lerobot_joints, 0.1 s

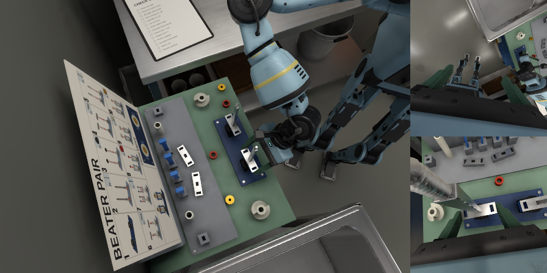R joints 75 71 -101 120 30 -76 114, 388 -426 864, 37 -39 -84, -72 -69 0, 75. L joints 118 0 -71 85 -74 110 -90, 360 -62 1256, 0 0 -100, 0 -100 0, 110. Torso joints 504. Base. Camera 623 -480 1629, -31 -13 -94, -34 94 -1
{"right_j1.pos": 75.3, "right_j2.pos": 70.9, "right_j3.pos": -101.0, "right_j4.pos": 120.4, "right_j5.pos": 29.8, "right_j6.pos": -75.7, "right_j7.pos": 114.1, "right_grip.pos": 69, "left_j1.pos": 117.9, "left_j2.pos": 0.1, "left_j3.pos": -70.9, "left_j4.pos": 84.7, "left_j5.pos": -74.0, "left_j6.pos": 110.0, "left_j7.pos": -89.8, "left_grip.pos": 100, "t1.pos": 503.5, "forward.pos": 0.0, "left.pos": 0.0, "turn_left.pos": 0.0}

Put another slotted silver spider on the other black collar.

{"right_j1.pos": 74.1, "right_j2.pos": 70.1, "right_j3.pos": -101.5, "right_j4.pos": 119.2, "right_j5.pos": 28.6, "right_j6.pos": -74.6, "right_j7.pos": 115.0, "right_grip.pos": 60, "left_j1.pos": 117.9, "left_j2.pos": 0.1, "left_j3.pos": -71.0, "left_j4.pos": 84.7, "left_j5.pos": -74.0, "left_j6.pos": 110.0, "left_j7.pos": -89.8, "left_grip.pos": 100, "t1.pos": 503.3, "forward.pos": 0.1, "left.pos": 0.1, "turn_left.pos": 0.0}
